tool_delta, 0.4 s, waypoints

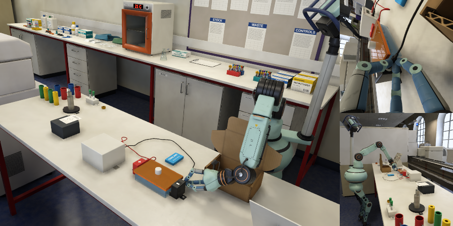R 121 762 964, -81 48 34, 38 87 -31, 2, tips 0 -17 143, 9 0 149, 0 -1 146. Base. Camera 1697, 2 41 91, 100 -5 0

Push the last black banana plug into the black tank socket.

R502499503500501500514t500481499i498504498m493505501 B500500500
